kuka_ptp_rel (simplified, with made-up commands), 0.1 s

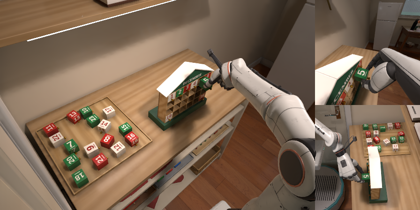R joints 34 -5 114 -33 32 71, 565 -346 229, 52 5 -85, 10 -100 0, 22, tips 21 37 176, 21 96 178, 10 64 89, -15 61 80, -31 59 72. Torso joints 448. Base. Camera 89 345 852, 55 -44 -71, -58 -81 6

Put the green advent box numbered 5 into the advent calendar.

PTP_REL {A1 -0.38, A2 0.31, A3 -0.33, A4 -1.18, A5 0.49, A6 1.38}
GRIP(6.3)
